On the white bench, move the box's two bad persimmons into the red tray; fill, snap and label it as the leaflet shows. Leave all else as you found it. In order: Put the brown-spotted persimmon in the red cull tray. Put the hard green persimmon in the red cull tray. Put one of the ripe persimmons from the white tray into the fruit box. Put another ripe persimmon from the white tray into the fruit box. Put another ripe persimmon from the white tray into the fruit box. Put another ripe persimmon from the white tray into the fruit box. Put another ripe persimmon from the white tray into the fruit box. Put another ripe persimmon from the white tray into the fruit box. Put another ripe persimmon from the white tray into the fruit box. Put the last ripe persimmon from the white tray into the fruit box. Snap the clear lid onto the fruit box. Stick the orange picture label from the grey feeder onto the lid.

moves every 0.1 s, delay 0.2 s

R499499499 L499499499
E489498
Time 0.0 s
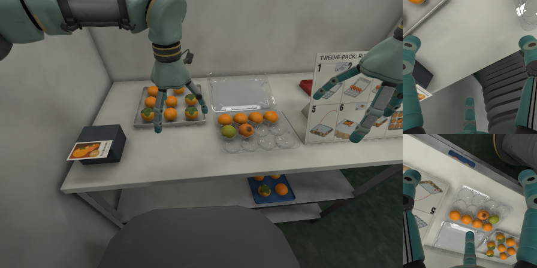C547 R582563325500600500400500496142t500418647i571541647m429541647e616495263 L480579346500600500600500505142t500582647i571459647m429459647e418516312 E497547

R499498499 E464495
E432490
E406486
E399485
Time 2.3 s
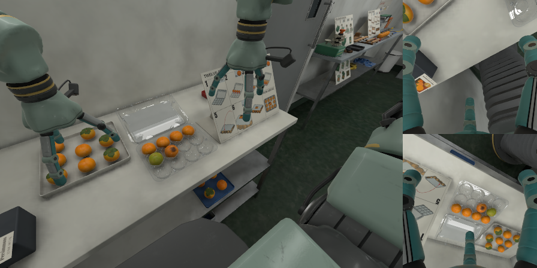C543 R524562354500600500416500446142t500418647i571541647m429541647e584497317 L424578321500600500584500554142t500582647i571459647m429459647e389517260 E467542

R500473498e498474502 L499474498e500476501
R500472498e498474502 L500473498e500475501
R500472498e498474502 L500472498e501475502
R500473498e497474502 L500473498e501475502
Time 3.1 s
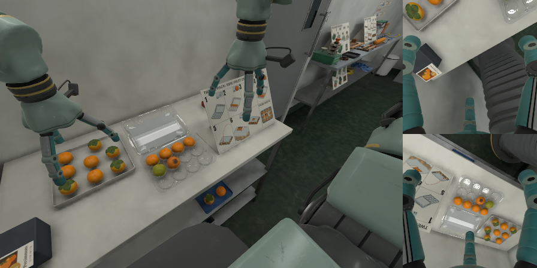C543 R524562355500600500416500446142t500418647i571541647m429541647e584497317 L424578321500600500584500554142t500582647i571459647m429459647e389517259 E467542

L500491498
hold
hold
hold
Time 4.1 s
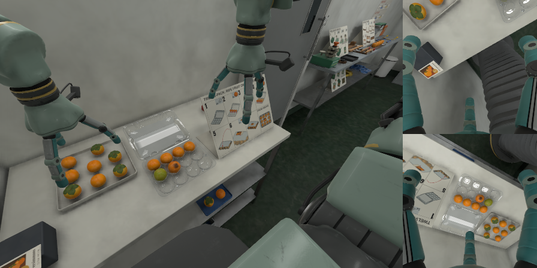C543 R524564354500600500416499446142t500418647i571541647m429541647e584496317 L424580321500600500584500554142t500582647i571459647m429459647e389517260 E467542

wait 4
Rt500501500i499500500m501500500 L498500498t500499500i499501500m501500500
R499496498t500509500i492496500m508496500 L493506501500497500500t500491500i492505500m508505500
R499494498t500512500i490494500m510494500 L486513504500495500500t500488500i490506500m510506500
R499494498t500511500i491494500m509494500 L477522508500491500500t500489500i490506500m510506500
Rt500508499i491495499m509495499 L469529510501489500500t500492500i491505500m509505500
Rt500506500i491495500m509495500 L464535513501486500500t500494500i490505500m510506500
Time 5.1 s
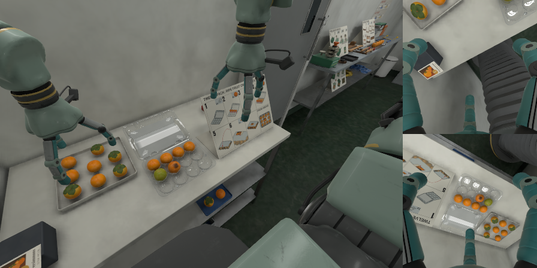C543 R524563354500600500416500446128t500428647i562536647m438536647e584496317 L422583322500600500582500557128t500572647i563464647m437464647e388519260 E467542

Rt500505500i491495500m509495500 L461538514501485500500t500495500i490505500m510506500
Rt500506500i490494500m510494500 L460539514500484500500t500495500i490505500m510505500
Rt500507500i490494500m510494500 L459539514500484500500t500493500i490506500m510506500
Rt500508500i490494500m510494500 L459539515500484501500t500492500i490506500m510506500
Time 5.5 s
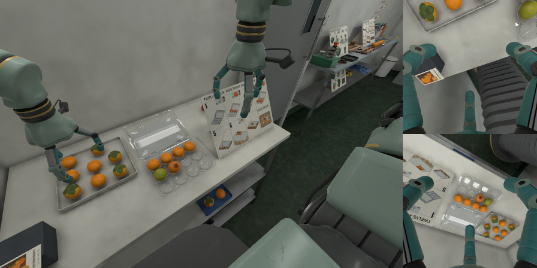C543 R524563354500600500416500446107t500436647i552530647m448530647e584496317 L409596327500600500571500570106t500564647i552470647m448470647e384527261 E467542

Rt500508500i490494499m510494499 L460539515501485501500t500492500i490506500m510506500
Rt500508500i490494495m510494495 L463537513501486501500t500492500i491505500m509505500
Rt500508500i490494491m510494491 L467533511501487500500t500492500i496503500m504502500
Rt500508500i494497494m506497494 L473526509501490500500t500491500i497502500m504502500
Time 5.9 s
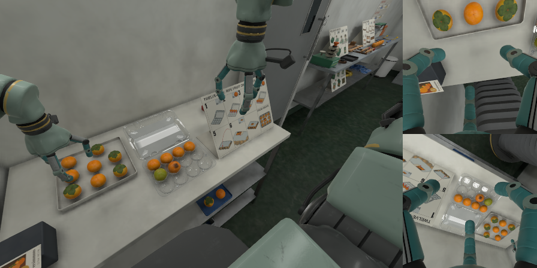C543 R524563354500600500416499446083t500445647i540523646m460523646e584496317 L395610333500600500556500583083t500555647i540476647m460477647e383537264 E467542

Rt500511496i496498495m504498495 L480518506501493500500t500489500i498501500
Rt500512492 L488510503500496501500t500498499i494503499m506503499
Rt500507496i498499499m502499499 Lt500498500i499501500m501501500
Rt500502502i495497497m505497497 Lt500497499i497502499m502502499
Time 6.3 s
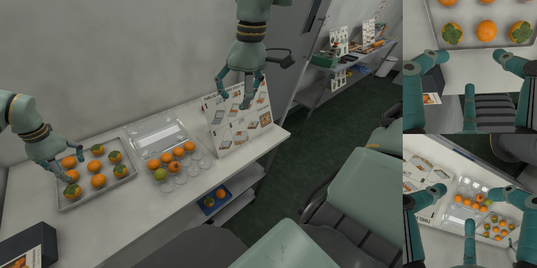C543 R524563354500600500416500446060t500459643i531518638m469518638e584496317 L386619336500600500546500589067t500544647i535479647m465480647e384547267 E467542

Rt500501498i500500499m500500499 Lt500496500i502499500m498499500
Rt500503498i499499500m501499500 L500498498501500500500
Rt500506496i497498499m503498499
Rt500501497i502501501m498501501
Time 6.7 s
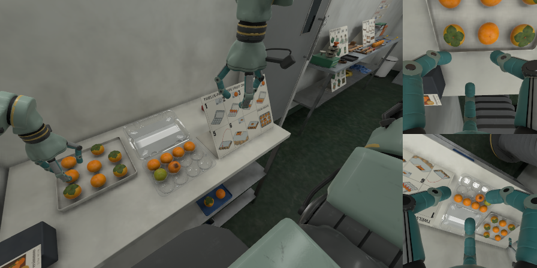C543 R524563354500600500416499446054t500462642i529517636m471517636e584496317 L385620337500600500545500589064t500541646i534480646m466481646e384547267 E467542

Rt500500497
hold
R500497498
R500497497 L501497497
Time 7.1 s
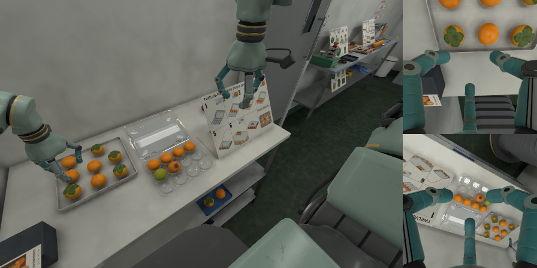C543 R524563354500600500416499446054t500465638i530517637m470517637e584496317 L385620337500600500545500589066t500541646i535480646m465480646e384547267 E467542

hold
L500498497
hold
hold
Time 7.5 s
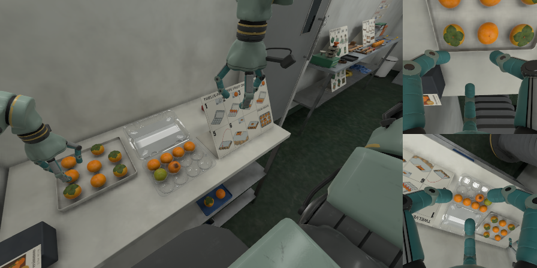C543 R524563354500600500416500446055t500464637i531518638m469518638e584496317 L385619336500600500545500589066t500541646i535479646m465480646e383546266 E467542

hold
R501498498
R503498499
R507499500501500502500
R511500502501501503500
R516502504502501504500
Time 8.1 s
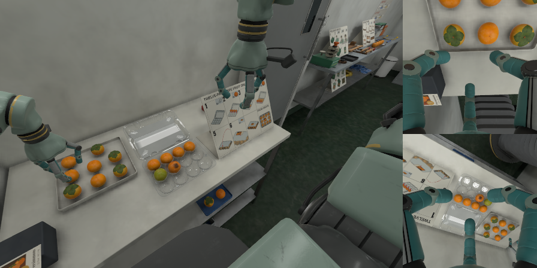C543 R525563354500600500416499446055t500464637i531518638m469518638e584496316 L385619336500600500545500589066t500541646i535479646m465480646e383546266 E467542

R520503505502501505500
R523505506502500506500e522514495
R525508506502500507500e525518494
R526512506502499507500e528523494
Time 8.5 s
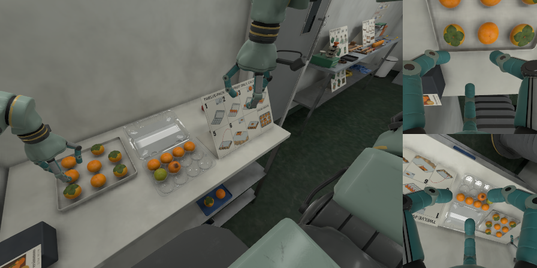C543 R530564356494600502416496446055t500464637i531518638m469518638e591500315 L385619336500600500545500589066t500541646i535479646m465480646e383546266 E467542

R526516505502498509500e530530495
R524520505501497510500
R521524504501496511500
R515529503502495511500
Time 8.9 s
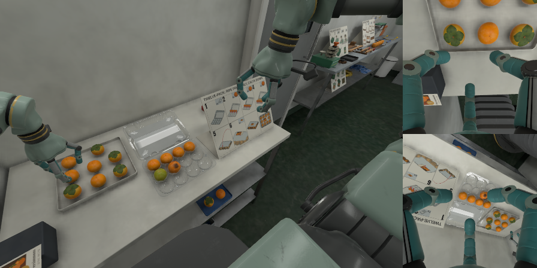C543 R539569359484599503417488445055t500464637i531518638m469518638e602508312 L385620336500600500545500589066t500541646i535479646m465480646e383547266 E467542

R508534502502493512500
R499537501502490512500e520557506
R489539500502487513500e513560511
R478539499503485513500e506563516
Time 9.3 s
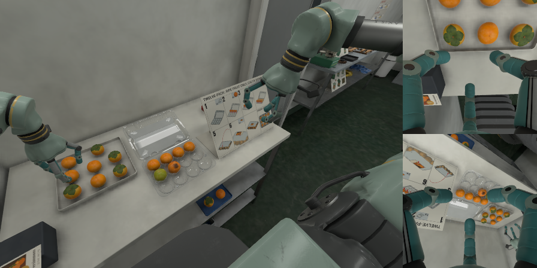C543 R543582361467594503425476438055t500464637i531518638m469518638e614530311 L385620336500600500545500589066t500541646i535479646m465480646e383547266 E467542

R468538497504483513500e498563521
R459535495505481512500
R451531492506478511500e482560530
R446526490506477509500e474554533
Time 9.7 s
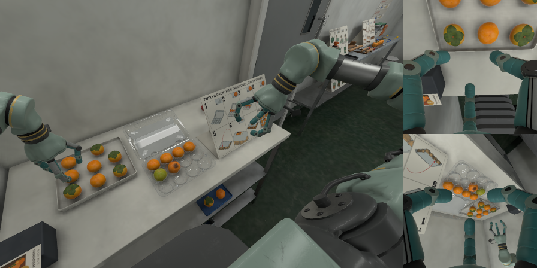C543 R533595361453588499444469423056t500464637i531518638m469518638e615550317 L385619336500600500545500589066t500541646i535479646m465480646e383547266 E467542

R443520489507476507500e467546535
R443514488508476505500e460535537
R444509487508476503500e456527537
R446505487509476500500e455517536
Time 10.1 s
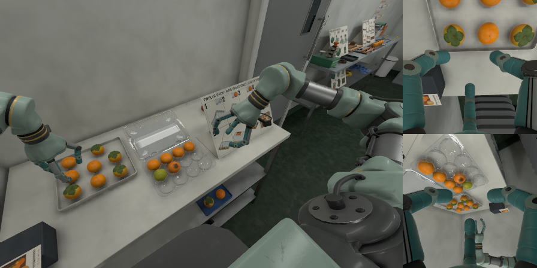C543 R513603358446584491471471409056t500464637i531518638m469518638e605567328 L385620336500600500545500589066t500541646i535479646m465480646e383547266 E467542

R449501487511476498500e453507535
R453498488512476496500e449501534
R456495488513476495500e450494531
R459493489514477494500e451488528
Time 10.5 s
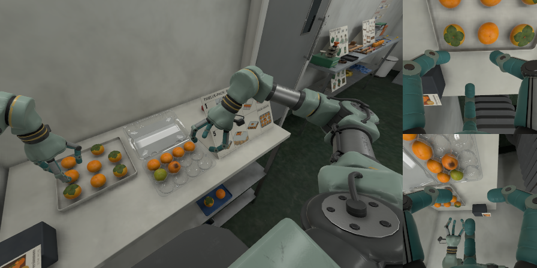C543 R497605354450585486496481402056t500464637i531518638m469518638e594570337 L385619336500600500545500589066t500541646i535479646m465480646e383547266 E467542

R462491490515478493500e452481525
R466490491515480493500e454476521
R470489492516481492500e455472518
R475488494516482491500e458470515
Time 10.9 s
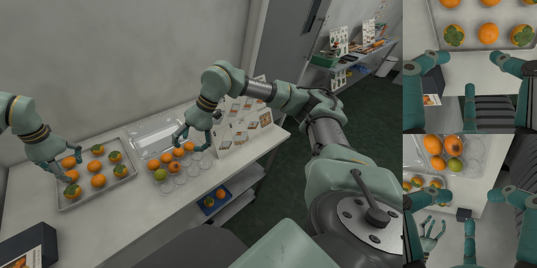C543 R484604351460591488523497403056t500464637i531518638m469518638e577567347 L385620336500600500545500589066t500541646i535479646m465480646e383547266 E467542

R478488496516484491500e460470511
R482486498515486491500e465471508
R484486499514488492500e468470505
R488487499513489492500e473473503
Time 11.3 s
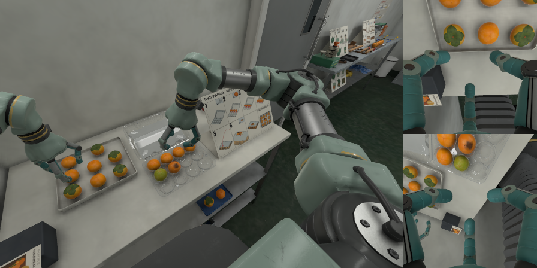C543 R475600350472596498543511411056t500464637i531518638m469518638e563556353 L385619336500600500545500589066t500541646i535479646m465480646e384546266 E467542

R490488500512490493500e475475501
R492489500511492494500e480478500
R494490501510494495500e482480499
R496491501508496496500
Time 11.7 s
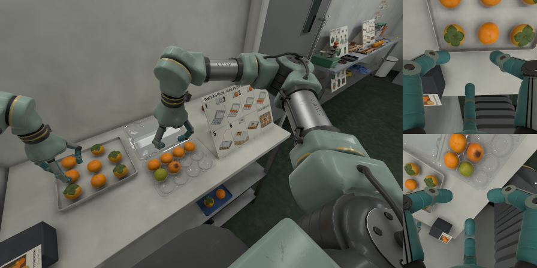C543 R471596350480597510556520420056t500464637i531518638m469518638e553547354 L386620336500600500545500589066t500541646i535479646m465480646e384546266 E467542

R497493500505497497500
R499495500503498498500
hold
hold
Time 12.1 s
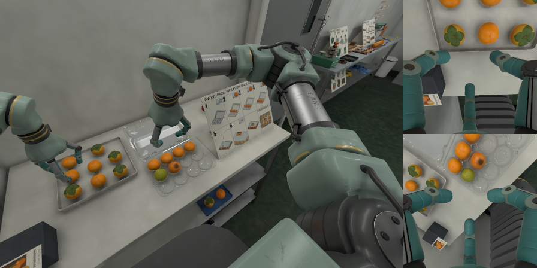C543 R470594351484597518562524425056t500464637i531518638m469518638e548540353 L386620336500600500545500589066t500541646i535479646m465480646e384547266 E467542

hold
R489502494
R477505490
R461509484
R450511480
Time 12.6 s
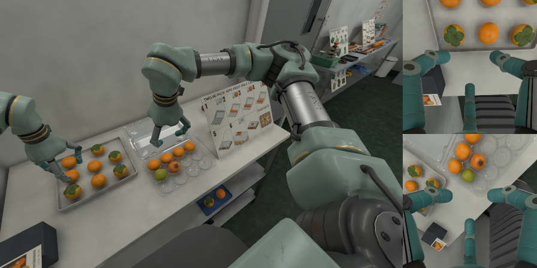C543 R469594351484597518562524425056t500464637i531518638m469518638e547540353 L385620336500600500545500589066t500541646i535479646m465480646e383547266 E467542

R443513476
R440514475
R442514476
R446512478
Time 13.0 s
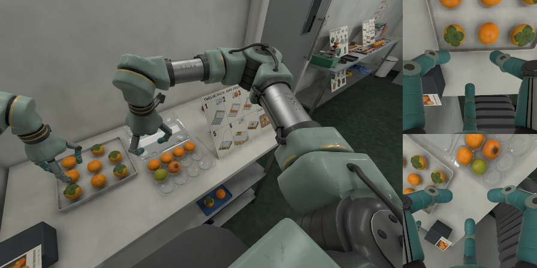C543 R453598345485597518562524425056t500464637i531518638m469518638e530541353 L385620336500600500545500589066t500541646i535479646m465480646e384547266 E467542

R457510482
R468507486
R482504491
hold
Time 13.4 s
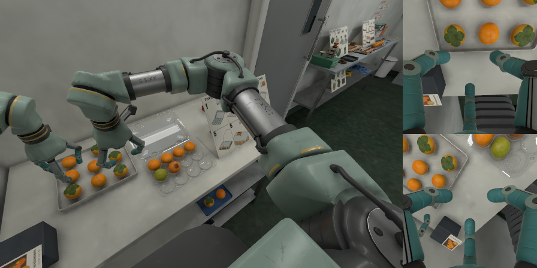C543 R434603338485597518562524425056t500464637i531518638m469518638e510544349 L386620336500600500545500589066t500541646i535479646m465480646e384546266 E467542

hold
hold
hold
hold
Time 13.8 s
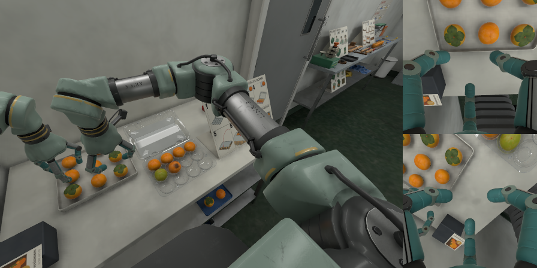C543 R429604336485597518562524425056t500464637i531518638m469518638e505545347 L386620336500600500545500589066t500541646i535479646m465480646e384546266 E467542

R502498500
R502499501
hold
hold
hold
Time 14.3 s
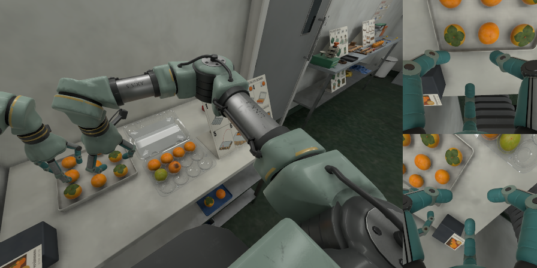C543 R429604336485597518562524425056t500464637i531518638m469518638e506545347 L386620336500600500545500589066t500541646i535479646m465480646e384546266 E467542

hold
B499496503
B498490508
R503498499 B498482514
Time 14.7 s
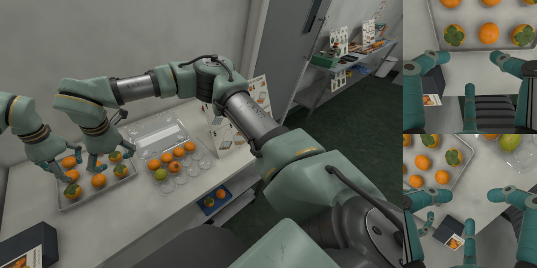C543 R429604336485597518562524425056t500464637i531518638m469518638e506545347 L386620336500600500545500589066t500541646i535479646m465480646e384546266 E467542

B497474519
B496467524
B495461529
B494454534
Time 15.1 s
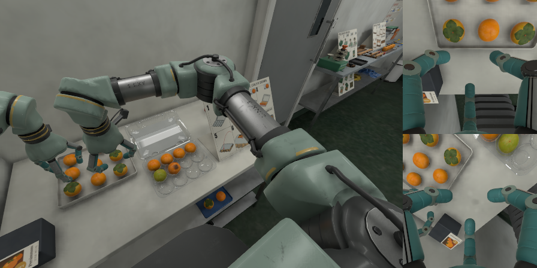C543 R430604337485597519562524425056t500464637i531518638m469518638e507545348 L386620337500600500545500589066t500541646i535479646m465480646e385546267 E467542

B493449539
B493444542
B493440545
B493436548
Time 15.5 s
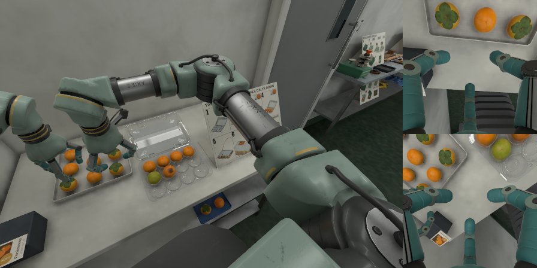C543 R430604336485597518562524425056t500464637i531518638m469518638e506545346 L386620336500600500545500589066t500541646i535479646m465480646e382546267 E467542

B493433550
B493431551
B493430552
B492430552
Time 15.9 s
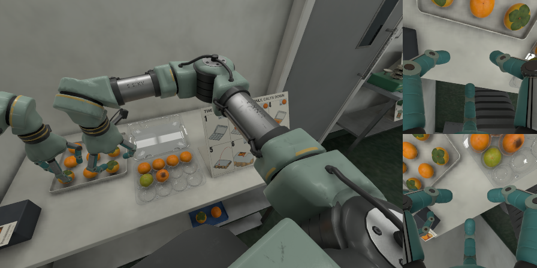C543 R430604337485597519562524425056t500464637i531518638m469518638e505545346 L386620337500600500545500589066t500541646i535479646m465480646e382547268 E467542

B492431552
B493432551
B493434549
B493437547
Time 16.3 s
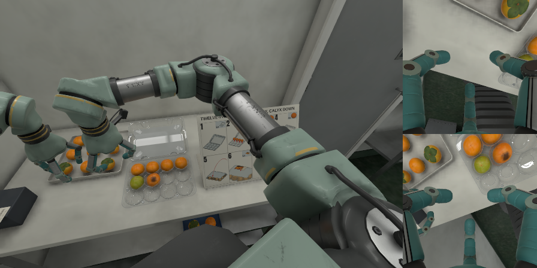C543 R429604336484597518562524425056t500464637i531518638m469518638e504545346 L385620336500600500545500589066t500541646i535479646m465480646e381547267 E467542

B493442544
B494446541
B494451536
B495457532
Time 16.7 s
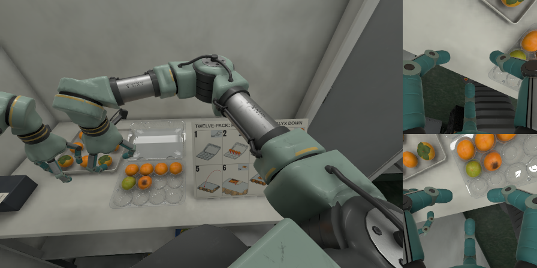C543 R429604336484597518562524425056t500464637i531518638m469518638e505545347 L385620336500600500545500589066t500541646i535479646m465480646e383547266 E467542

B495464527
B496471522
B497478517
B498485511
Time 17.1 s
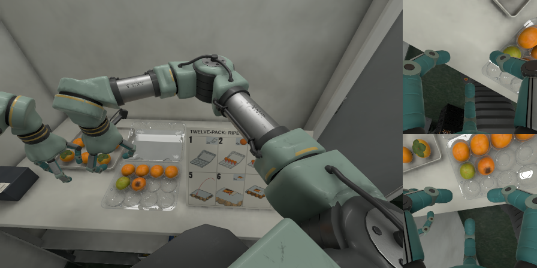C543 R429604336484597518562524425056t500464637i531518638m469518638e505545347 L385620336500600500545500589066t500541646i535479646m465480646e383547266 E467542

B499493505
hold
hold
R500508502
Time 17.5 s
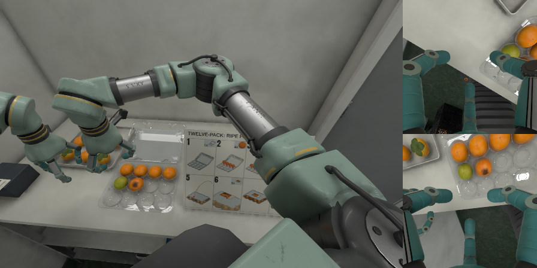C543 R429604336484597518562524425056t500464637i531518638m469518638e505545347 L385620336500600500545500589066t500541646i535479646m465480646e383547266 E467542

R502518507
R504532514
R504540519
R503544520
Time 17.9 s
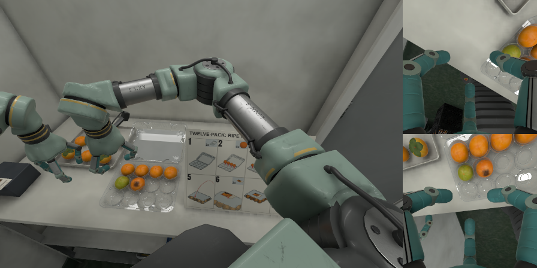C543 R430608338485597519562524425056t500464637i531518638m469518638e506547348 L386620336500600500545500589066t500541646i535479646m465480646e384546266 E467542

R502543519
R502535515
R502526511501501500500
R502514506
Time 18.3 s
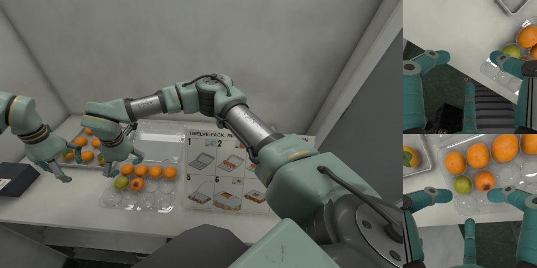C543 R430625345485597518562524425056t500464637i531518638m469518638e508559349 L386620336500600500545500589066t500541646i535479646m465480646e384546266 E467542

R501506502
hold
hold
hold
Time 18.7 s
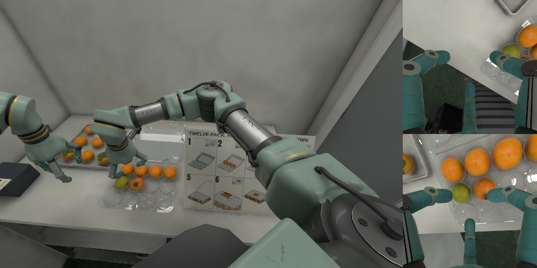C543 R430629347485597519561524425056t500464637i531518638m469518638e508562349 L386620336500600500545500589066t500541646i535479646m465480646e384546266 E467542

Re497498499
Re496485499
Re494475498 Le503504504
Re491469496
Re492469495
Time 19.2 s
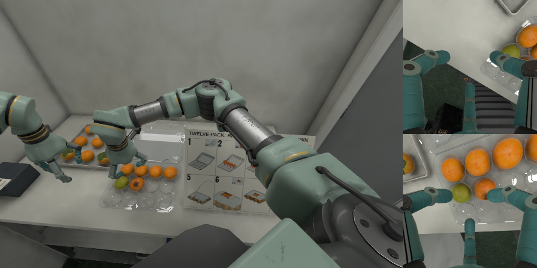C543 R430629347485597519561524425056t500464637i531518638m469518638e507557348 L386620336500600500545500589066t500541646i535479646m465480646e384546266 E467542

Re490468493
Re487470491
Re489473491
hold
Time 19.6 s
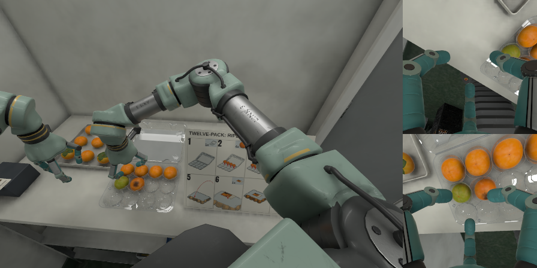C543 R430629347485597519561524425056t500464637i531518638m469518638e504545346 L386620336500600500545500589066t500541646i535479646m465480646e384547266 E467542

hold
hold
hold
R504513496500499500500t500503497i497499496m503499496 L497499488
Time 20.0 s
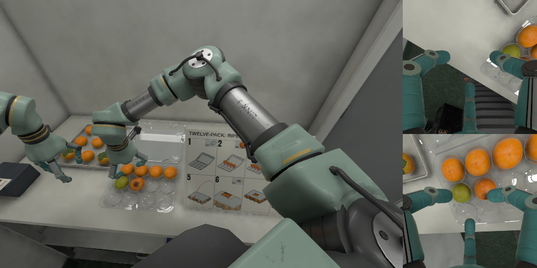C543 R430629347485597519561524425056t500464637i531518638m469518638e503541345 L386620336500600500545500589066t500541646i535479646m465480646e384547266 E467542

R507529492t500503499i497498499m503498499 L492500477
R510546488500498500500t500501499i498499497m502499497 L486501463
R509551488t500500501i499499500m501499500 L483501456
R507548491t500502500i496498499m504498499 L480502449
R504539494t500501499i501500500m499500500 L478502444
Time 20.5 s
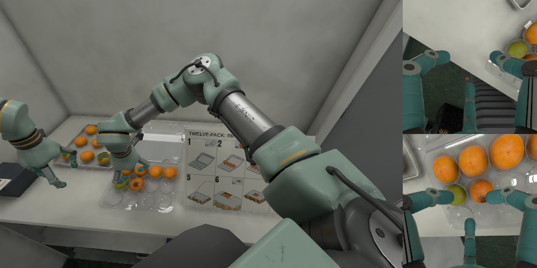C543 R432637345485597519562524425050t500467636i529517636m471517636e502546345 L383620330500600500545500589066t500541646i535479646m465480646e379546260 E467542

R502528498t500501499i498499498m502499498 L478502441
R502520499i500500498m500500498 L477502441
Rt500504498i502501500m502499498 L478503441
R502505499t500500499i501501500m498501500 L477503442
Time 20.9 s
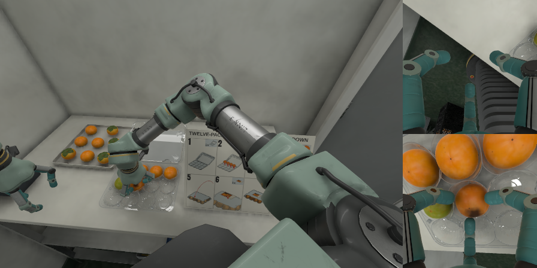C543 R433653343485597519563524426048t500468635i527516635m473516635e501557346 L375621312500600501545499589066t500541646i535479646m465480646e369545242 E467542

R502502500t500502499i498499499m501499500e499501499 L478502442
R502501500499500500500t500504499i493496497m505497499e498502499 L478502442
Rt500505498i491495496m508496497e498500499 L478503442
Ri492495497 L477503442
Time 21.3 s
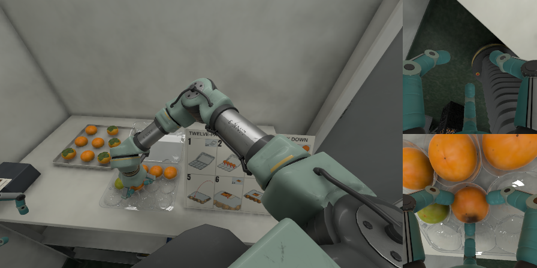C543 R433655344484597519563525426048t500467634i528516633m472516633e501559346 L367623292500600501545499589066t500541646i535479646m465480646e362545223 E467542

Rt500505499 L477503442
L478502443
Ri493496497 L481502448
L483501454
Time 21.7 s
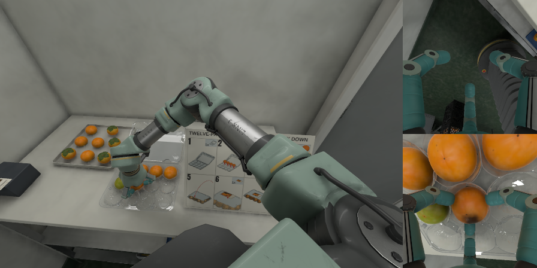C543 R433655344484597518563524426046t500468633i527515633m473515633e500559346 L357624269500600501545499589066t500541646i535479646m465480646e360547197 E467542

R502499500 L486501462499500500500
R502497500 L489500469
R502495500 L494500481
R502491500 L498499491
